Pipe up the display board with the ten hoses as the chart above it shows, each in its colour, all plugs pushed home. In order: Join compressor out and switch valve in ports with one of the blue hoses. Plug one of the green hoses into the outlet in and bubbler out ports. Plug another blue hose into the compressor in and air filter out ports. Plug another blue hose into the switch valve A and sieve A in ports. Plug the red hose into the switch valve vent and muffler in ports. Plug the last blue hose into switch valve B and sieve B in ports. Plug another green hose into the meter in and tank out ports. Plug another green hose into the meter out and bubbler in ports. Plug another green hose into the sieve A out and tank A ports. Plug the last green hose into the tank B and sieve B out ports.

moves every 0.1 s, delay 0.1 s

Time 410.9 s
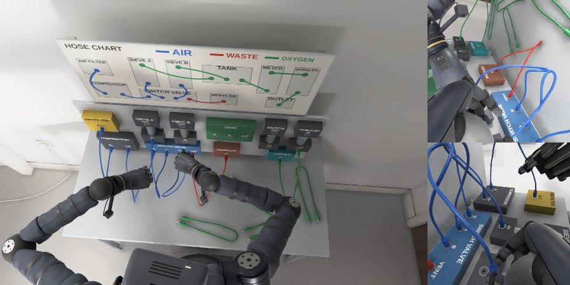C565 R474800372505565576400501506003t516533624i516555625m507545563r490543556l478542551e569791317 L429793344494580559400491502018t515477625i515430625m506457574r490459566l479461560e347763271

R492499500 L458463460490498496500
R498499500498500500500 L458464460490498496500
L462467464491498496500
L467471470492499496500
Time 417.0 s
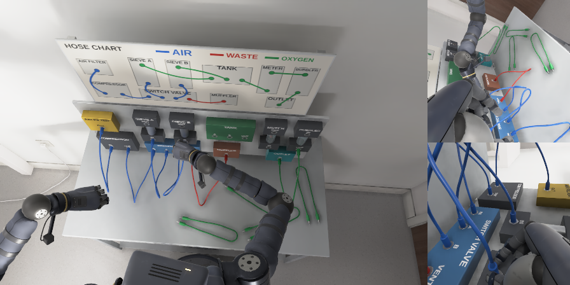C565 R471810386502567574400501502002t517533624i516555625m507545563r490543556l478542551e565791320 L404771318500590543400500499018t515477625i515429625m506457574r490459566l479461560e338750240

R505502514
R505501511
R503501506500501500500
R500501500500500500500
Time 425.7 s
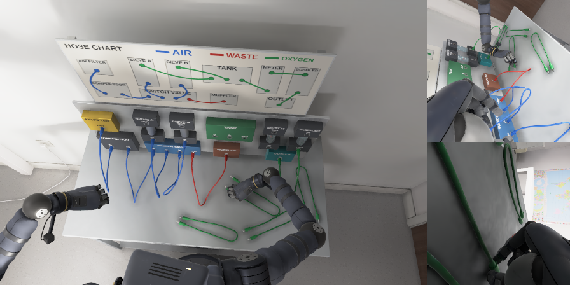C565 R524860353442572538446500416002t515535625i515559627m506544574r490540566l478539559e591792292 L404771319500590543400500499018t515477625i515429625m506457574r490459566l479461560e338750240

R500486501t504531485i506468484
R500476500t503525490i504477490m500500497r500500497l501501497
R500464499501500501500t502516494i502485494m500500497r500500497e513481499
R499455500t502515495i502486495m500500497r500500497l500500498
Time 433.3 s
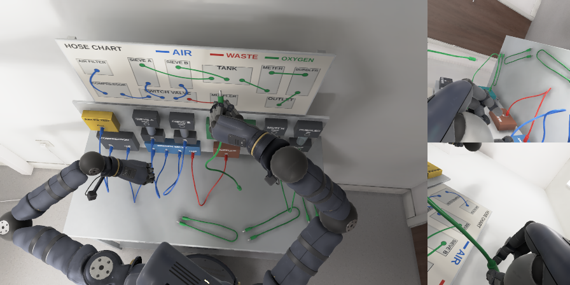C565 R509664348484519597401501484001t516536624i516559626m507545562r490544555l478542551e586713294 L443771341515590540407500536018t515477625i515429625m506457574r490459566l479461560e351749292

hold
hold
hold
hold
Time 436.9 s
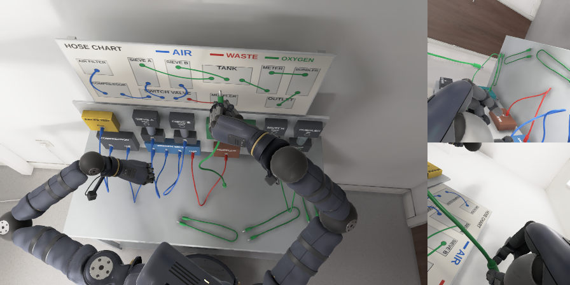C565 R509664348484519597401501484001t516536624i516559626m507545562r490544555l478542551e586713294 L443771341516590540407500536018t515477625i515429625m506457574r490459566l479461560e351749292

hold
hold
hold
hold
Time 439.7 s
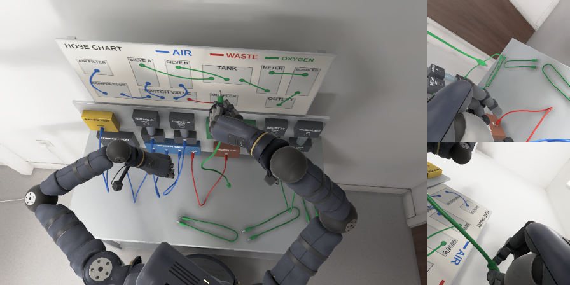C565 R509664348485519597401501484001t515536624i516558626m507545562r490544555l478542551e586713294 L462772342506599513403503523021t515478625i515428625m506457574r490459566l479461560e365752313

L558502506476489502500e554501539
L557503506476489500500e551503531
L557505506476489499500
L556505507476489498500
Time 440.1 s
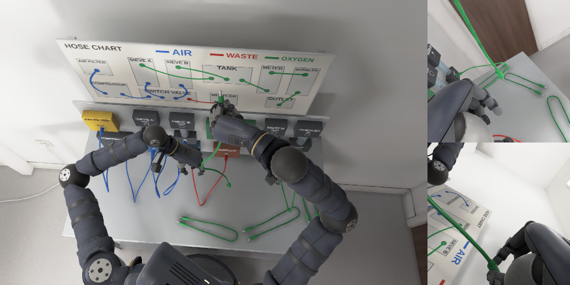C565 R509664348485519597401501484001t515536624i516558626m507545562r490544555l478542551e586713294 L487773344504597478400505505021t515478625i515428625m506457574r490459566l479461560e388752331

L554505506476489497500
L547506502480491497500
L537506496485493497500e527511505
L525506490490495497500e512508501
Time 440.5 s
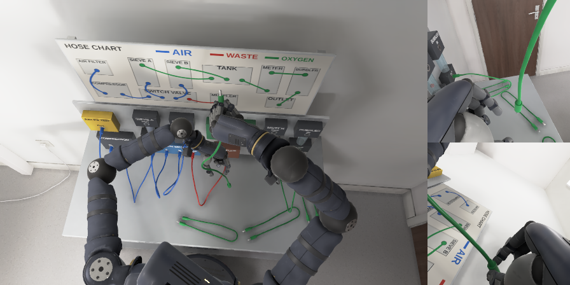C565 R509664348485519597401501484001t515536624i516558626m507545562r490544555l478542551e586713294 L512776344512584447401507488021t515478625i515428625m506457574r490459566l479461560e411758339

L514506485494496497500
L507506484
L503506485
L501504489
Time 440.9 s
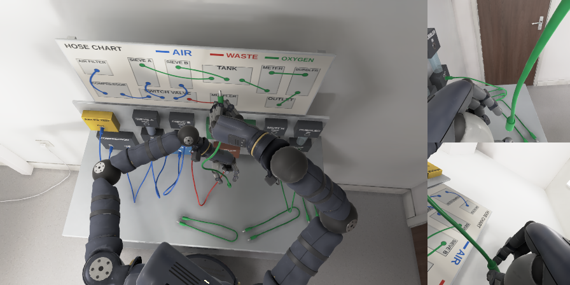C565 R508664348484519597401501484001t515536624i516558626m507545562r490544555l478542551e586713294 L516778337516580443402508484021t515478625i515428625m506457574r490459566l479461560e411761338

L501502493
L501501496
hold
hold
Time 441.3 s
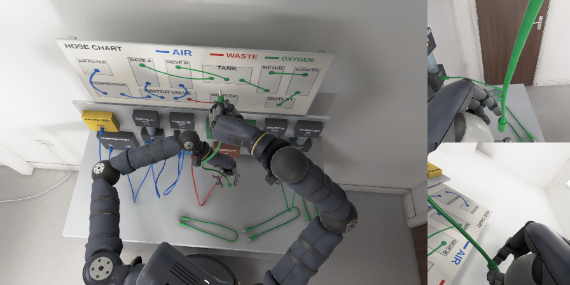C565 R509664348484519597401501484001t515536624i516558626m507545562r490544555l478542551e586713294 L516779335516580443402509484021t515478625i515428625m506457574r490459566l479461560e411761338

hold
L501500501500500498500t500494500i500504500
L503500501500500495500
Lt500494500i500505500
Lt500495500i500505500
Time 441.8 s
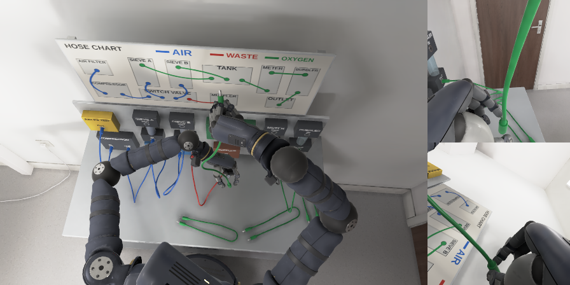C565 R509664348484519597401501484001t515536624i516558626m507545562r490544555l478542551e586713294 L517779336520580443402513484013t515473625i515432625m506457574r490459566l479461560e410763338

Lt500495500i500505500
Lt500495500i500505500
Lt500495500i500505500
Lt500495500i500505500
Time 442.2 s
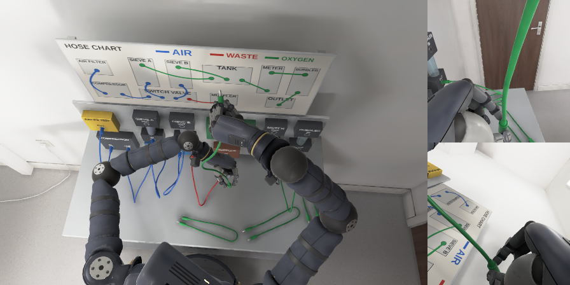C565 R509664348484519597401501484001t515536624i516558626m507545562r490544555l478542551e586713294 L517779335520580443402513484004t515467625i515438626m506457574r490459566l479461560e410763338

Lt500495500i501505500
Lt501494498i501506498
Lt502482493i503517493m500500498r500500498l500500498
Lt503472487i505527487m500500497r500500497
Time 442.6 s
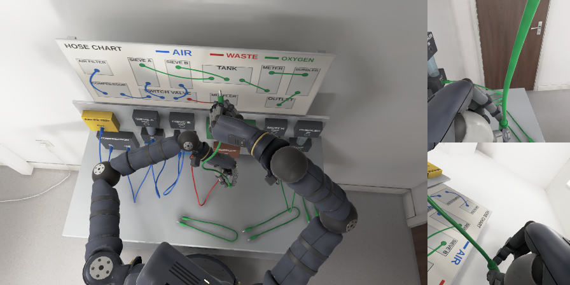C565 R509664348484519597401501484001t515536624i516558626m507545562r490544555l478542551e586713294 L517779336520580443402513484001t515464625i516441625m506457574r490460565l479461559e410763338

Lt503470486i505528486m500500497r500500497l501500497
Li506529486m500500497r500500497
Lm500500497r500500497l501499497
Lt504471486m500500497r500500497
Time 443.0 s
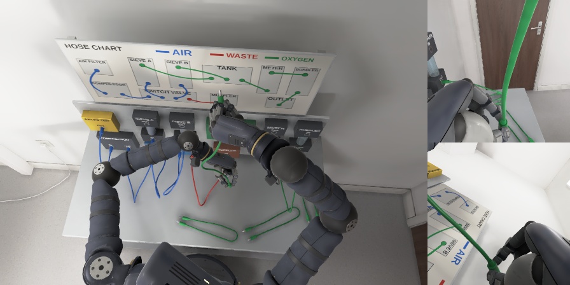C565 R509664348484519597401501484001t515536624i516558626m507545562r490544555l478542551e586713294 L517779336520580443402513484000t515463624i516441625m507457570r490460562l479461556e410763338

Lm500500497r500500497l500500498
R500501499 L500499500501501500500m500500497r500499497l500500498
R503506498497503500500 L497494500504501501500
R508512496494506499500 L492487501508501502500m500500497r500499498l500499498
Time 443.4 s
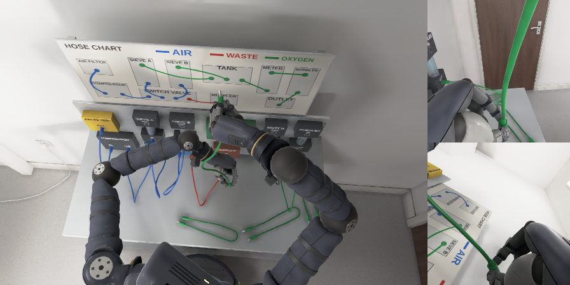C565 R509665348486521597401500486001t515536624i516558626m507545562r490544555l478542551e587713293 L517778336519581445402513485000t515463624i516441625m507456566r490459558l479460553e410762338

R514522492490510499500 L485477502513502503500
R519532489485514499500t502517494i503484494 L479467502519503504500
R524541487481517500500 L474458502525505504500m500499499r499499499l500499499e484458499
R528547486478520502500t502520492i503481492 L470453503528506505500e483455496
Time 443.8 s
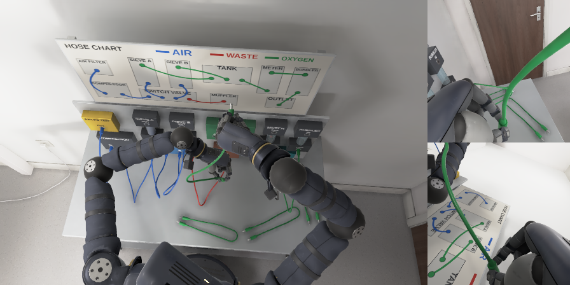C565 R518679343505540591400500505001t516536624i516559626m507545562r490544555l478542551e592714288 L508765338512594468401511493000t515463624i516441625m507456564r490458556l479459551e405749338

R530550486477521504500t503522491i504478491 L468452504529506504500e480458492
R531551487477522505500t503525489i505475489 L467452504530506503500
R532551488478522507500t503528488i505472487 L467453504530506502500
R532551488478521509500t503530486i506470485 L467454503530507502500
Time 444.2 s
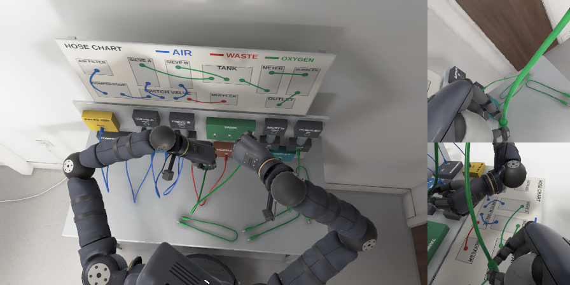C565 R532702337526568568407499536000t516536624i516558626m507545562r490544555l478542551e600719282 L494745341507599511400506505000t515463624i516441625m507455563r490458556l478459551e396733333

R532551488479521510500e520519481 L468454503529507501500
R533550489480521511500e521520477 L471453504529508499500
R530545489483519512500 L478452504529508498500
R525539490486516511500 L487450503529508497500
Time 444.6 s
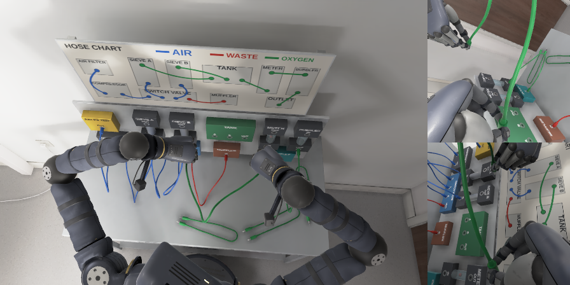C565 R545722332530587540420500560000t516537624i516558626m507545562r490544555l478542551e607725275 L482727344510587547401502517000t515463624i516441625m507455563r490458556l478459551e389727329

R518529493490511508500 L498447503529509495500
R513518497494507505500t502523491i504476490 L506445504528510493500e500487495
R506508499497504502500t502519493i504480492 L512444505527511491500
Rt501514495i502485495 L514442505527511490500
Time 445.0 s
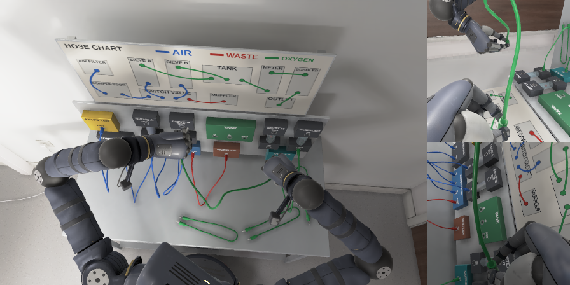C565 R552734328525594524431500572000t516537624i519559626m507545562r490544555l478542551e613733267 L484699347528555579406500533000t515463624i516441625m507455563r490458556l478459551e387720325

R499500500 L514443505527510489500
Ri499484494 L514444506526510488500
Rt502513495 L513450506523509489500e510499505
L511458505519508490500e508500504
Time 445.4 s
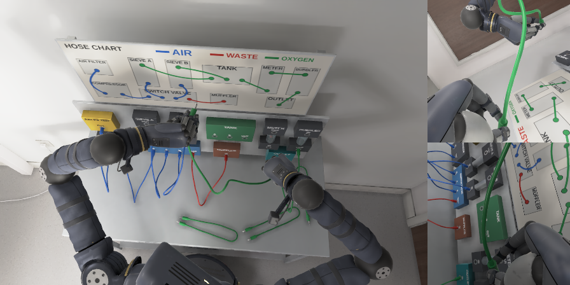C565 R552734328525594524431500572001t516537624i516559626m507545562r490544555l478542551e613733267 L490674350546517587411500546000t515463624i516441625m507455563r490458556l478459551e392718327

L509469504514506492500
L505480503509504494500
L502491501
hold
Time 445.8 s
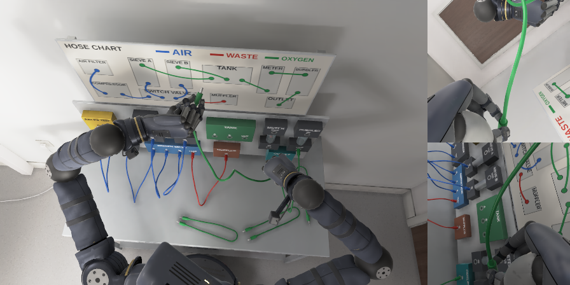C565 R552734328525594524431500572001t517536624i516559626m507545562r490544555l478542551e613733267 L493664351552500585415500552000t515463624i516441625m507455563r490458556l478459551e395718329

L500500500501500499500
hold
L500500500500500500500
Lt504472487i506530485r500499500
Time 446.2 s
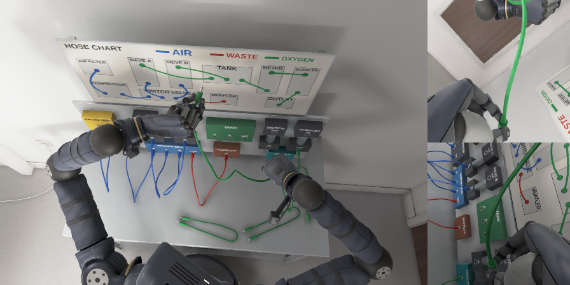C565 R552734328525594524431500572001t517536624i516559626m507545562r490544555l478542551e613733267 L493663351552499585415500552000t515463624i516441625m507455563r490458556l478459551e395719329

hold
hold
hold
hold
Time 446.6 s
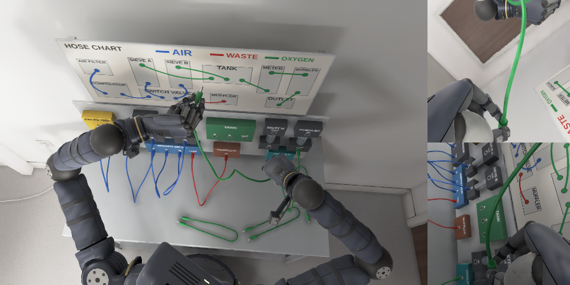C565 R552734328525594524431500572001t517536624i516559626m507545562r490544555l478542551e613733267 L493664351552499585415500552000t516463624i516441625m507455563r490457556l478459551e395719329

hold
hold
hold
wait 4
Rt499513495
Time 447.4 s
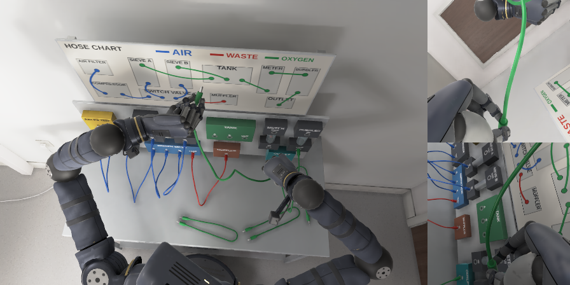C565 R552734328525594524431500572001t517536624i516559626m507545562r490544555l478542551e613733267 L493664351552499585415500552000t516463624i516441625m507455563r490457556l478459551e395719329

hold
Rt499512496i501486495
Rt500506499i500493498
Rt501500500i501500500
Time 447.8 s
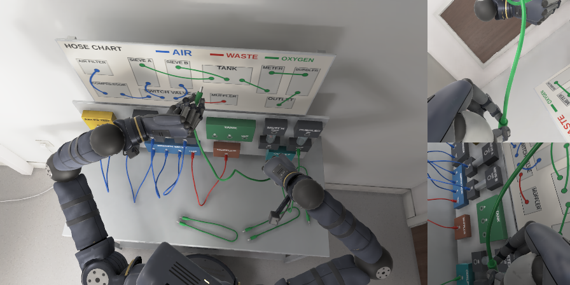C565 R552734328525594524431500572002t516536624i516559626m507545562r490544555l478542551e613733267 L493664351552499585415500552000t516463624i516441625m507455563r490457556l478459551e395719329

Rt501499500i501502500
Rt500497500i501503500
Rt499492500i499508500m500500502r500499502l500499501
Rt499484500i499514499m500497504r500497504l501497503
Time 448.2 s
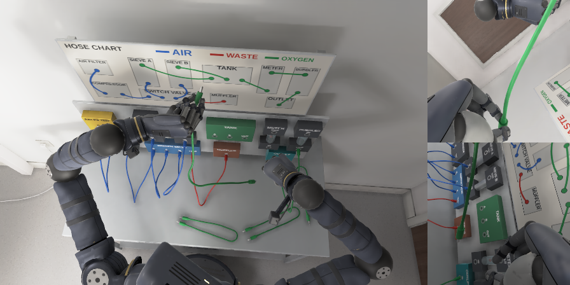C565 R552734328525594524431500572007t517532624i516563626m507545563r490543556l478542551e613733267 L493664351552499585415500552000t516463624i516441625m507455563r490457556l478459551e395719329

Rt499487500i499512499m500499505r500498504l500499504
Rt499492500m500499507r500497504l500499503
Rt499497500m500500506r500499506l501499505 Lt502473487i506531484
Rm500500505
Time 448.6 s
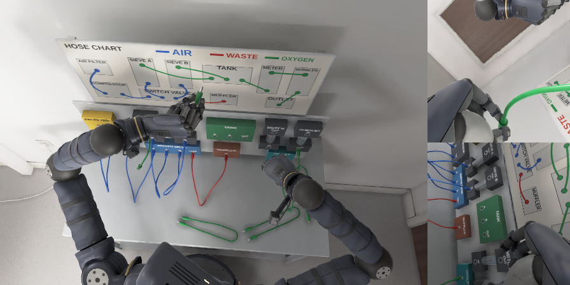C565 R552734328525594524431500572025t516520624i515575625m507543570r490540561l478540555e613733267 L493664351552499585415500552000t516463624i516441625m507455563r490457556l478459551e395719329

Rl501500504
Rm500500502r500500502
Rl500500501
hold
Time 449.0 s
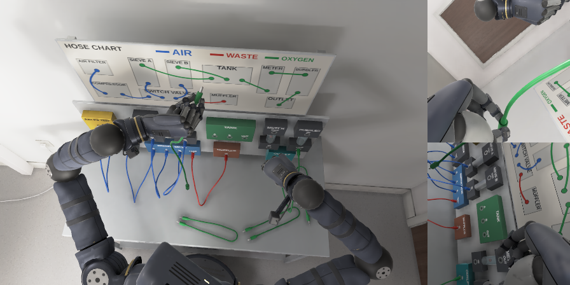C565 R552734328525594524431500572026t515519624i515575625m507543574r490540566l479539560e613733267 L493664351552499585415500552000t515463624i516441625m507455563r490457556l478459551e395719329

R500498500
R500496500
R500492500
R500488500
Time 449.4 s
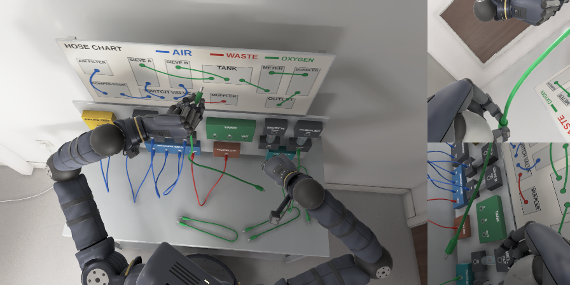C565 R552732328525594524431500572026t515519624i515575625m507543574r490540566l479539560e612732268 L493664351552499585415500552000t515463624i516441625m507455563r490457556l478459551e395719329

R500485499500497500500
R500486498501494500500
R501489496501490500500 L500500500
R502493494501485499500
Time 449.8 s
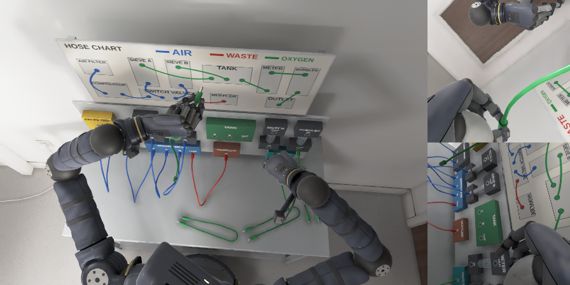C565 R552726328523594527425500566026t515519624i515575625m507543574r490540566l479539560e612731268 L493664351552499585415500552000t515463624i516441625m507455563r490457556l478459551e395719329

R502498491502480499500
R502501490502476499500 Lt504472488
R503503490503474499500e505509490
R503503490503474499500
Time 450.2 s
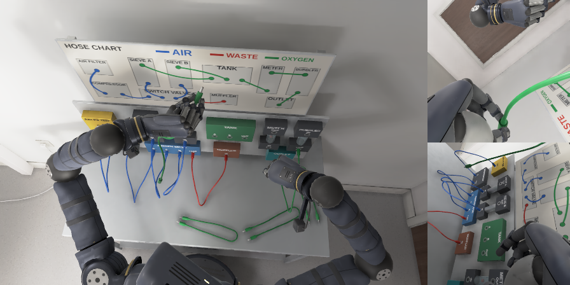C565 R552726324514592536407499537026t515519624i515575625m507543574r490540566l479539560e614735265 L493664351552499585415500552000t515464624i516441625m507455563r490457556l478459551e395719329

R503503490502476499500
R502503492502479499500
R502502495501484500500
R501501497501489500500
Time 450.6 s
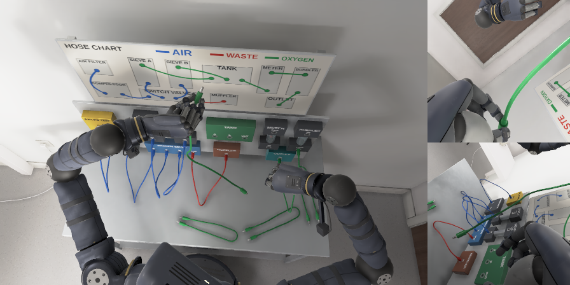C565 R553727321502591542400500507026t515519624i515575625m507543574r490540566l479539560e615738264 L493664351552499585415500552000t515464624i516442625m507455563r490457556l478459551e395719329

R500501498501494500500 Lt505471487i506529485
hold
R500500499
hold
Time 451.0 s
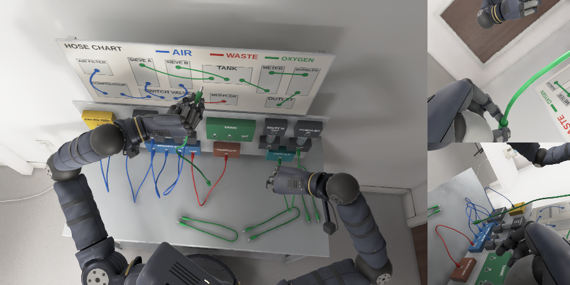C565 R553727320500590543400500501026t515519624i515575625m507543574r490540566l479539560e615739264 L493664351552499585415500552000t516464624i516442625m507455563r490457556l478459551e395719329

hold
hold
hold
hold
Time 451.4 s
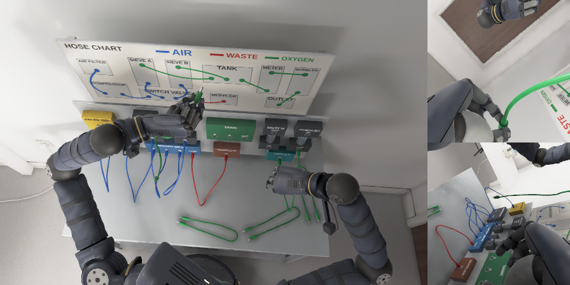C565 R553727320500590543400500501026t515519624i515575625m507543574r490540566l479539560e615739264 L493664351552499585415500552000t516464624i516442625m507455563r490457556l478459551e395719329

hold
hold
hold
hold
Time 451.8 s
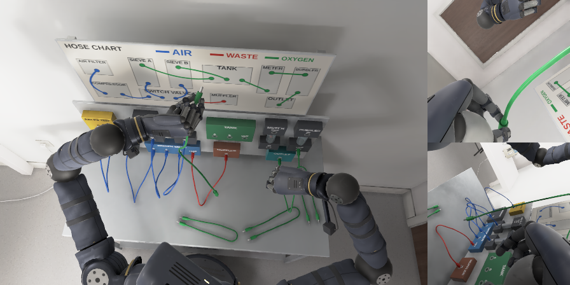C565 R553727320500590543400500501026t515519624i515575625m507543574r490540566l479539560e615739264 L493664351552499585415500552000t516464624i516442625m507455563r490457556l478459551e395719329

hold
hold
hold
hold
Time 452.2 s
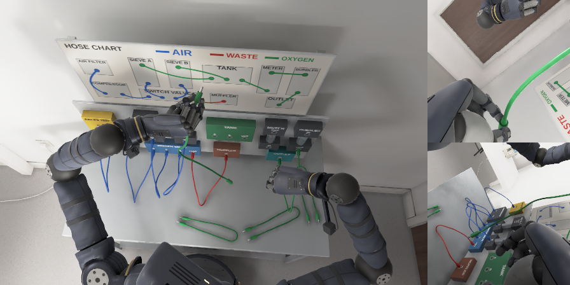C565 R553727320500590543400500501026t515519624i515575625m507543574r490540566l479539560e615739264 L493664351552499585415500552000t516464624i516442625m507455563r490457556l478459551e395719329

hold
hold
hold
hold
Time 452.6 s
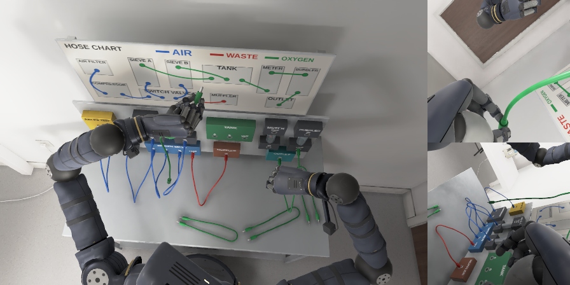C565 R553727320500590543400500501026t515519624i515575625m507543574r490540566l479539560e615739264 L493664351552499585415500552000t516464624i516442625m507455563r490457556l478459551e395719329

hold
hold
hold
hold
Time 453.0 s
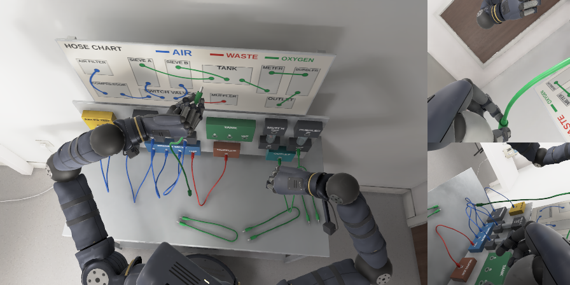C565 R553727320500590543400500501026t515519624i515575625m507543574r490540566l479539560e615739264 L493664351552499585415500552000t516464624i516442625m507455563r490457556l478459551e395719329

hold
hold
hold
hold
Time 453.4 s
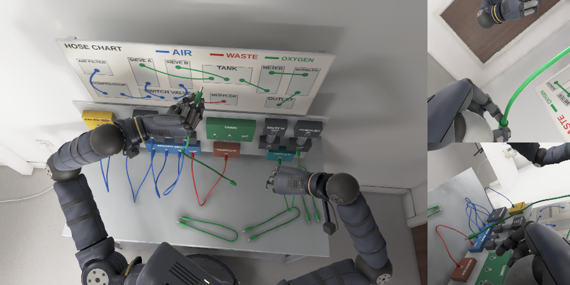C565 R553727320500590543400500501026t515519624i515575625m507543574r490540566l479539560e615739264 L493664351552499585415500552000t516464624i516442625m507455563r490457556l478459551e395719329

hold
hold
hold
hold
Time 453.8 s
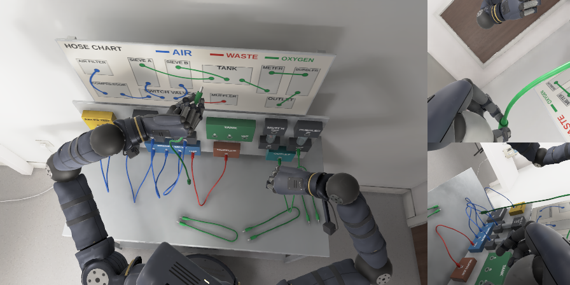C565 R553727320500590543400500501026t515519624i515575625m507543574r490540566l479539560e615739264 L493664351552499585415500552000t516464624i516442625m507455563r490457556l478459551e395719329

hold
hold
hold
Lt503471487i506529485
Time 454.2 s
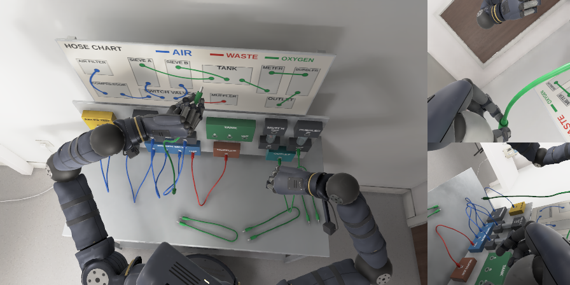C565 R553727320500590543400500501026t515519624i515575625m507543574r490540566l479539560e615739264 L493664351552499585415500552000t516464624i516442625m507455563r490457556l478459551e395719329

hold
hold
hold
hold
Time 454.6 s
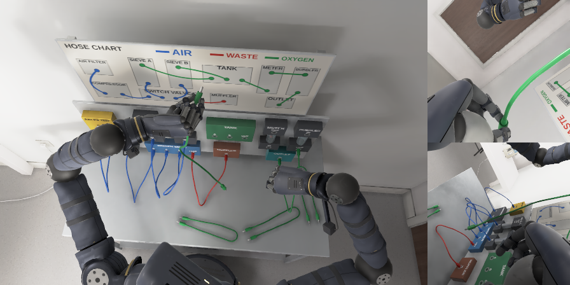C565 R553727320500590543400500501026t515519624i515575625m507543574r490540566l479539560e615739264 L493664351552499585415500552000t516464624i516442625m507455563r490457556l478459551e395719329

hold
hold
hold
hold
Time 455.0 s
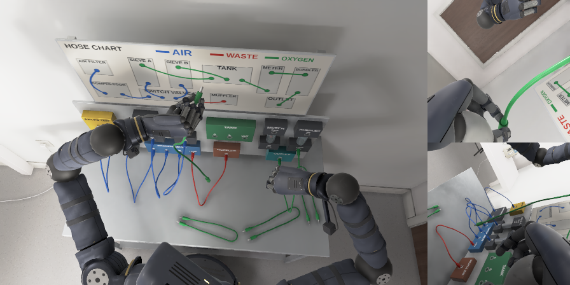C565 R553727320500590543400500501026t515519624i515575625m507543574r490540566l479539560e615739264 L493664351552499585415500552000t516464624i516442625m507455563r490457556l478459551e395719329

hold
hold
hold
hold
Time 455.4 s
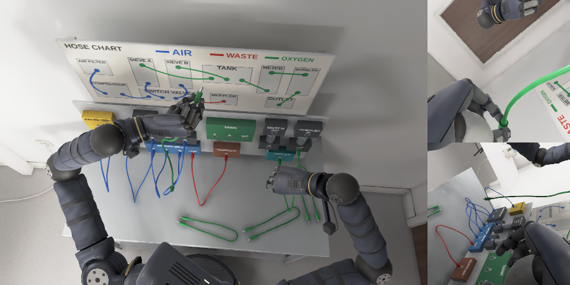C565 R553727320500590543400500501026t515519624i515575625m507543574r490540566l479539560e615739264 L493664351552499585415500552000t516464624i516442625m507455563r490457556l478459551e395719329

hold
hold
hold
hold
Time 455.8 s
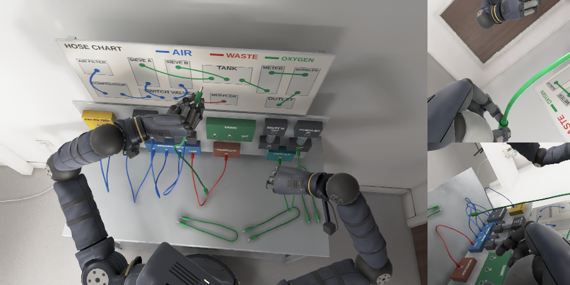C565 R553727320500590543400500501026t515519624i515575625m507543574r490540566l479539560e615739264 L493664351552499585415500552000t516464624i516442625m507455563r490457556l478459551e395719329

hold
hold
hold
hold
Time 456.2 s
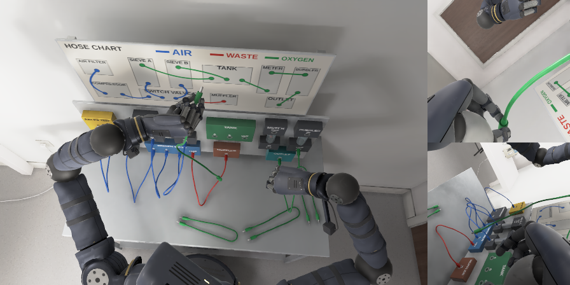C565 R553727320500590543400500501026t515519624i515575625m507543574r490540566l479539560e615739264 L493664351552499585415500552000t516464624i516442625m507455563r490457556l478459551e395719329

hold
hold
hold
hold
